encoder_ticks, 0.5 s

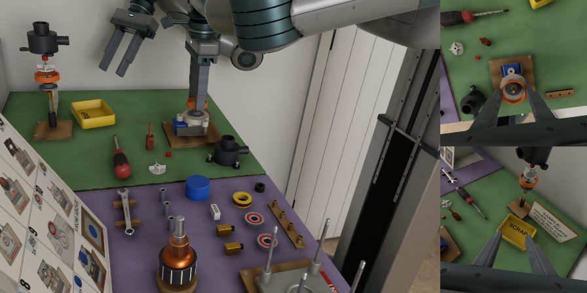R joints 23 22 8 99 47 -95 144, 674 -344 134, 47 40 -78, 64 -77 0, 54. L joints 71 -7 -94 87 71 -88 95, 475 -183 101, 0 0 -100, 0 -100 0, 54. Torso joints 870. Base. Camera 734 712 484, -31 -82 -48, -95 30 10
2313,2303,2143,3176,2579,967,3689,54,2861,1971,981,3041,2861,1051,3133,54,870,0,0,2048

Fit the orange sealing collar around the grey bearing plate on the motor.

2313,2303,2144,3176,2579,967,3689,54,2838,1970,965,3023,2838,1070,3123,44,870,0,0,2048
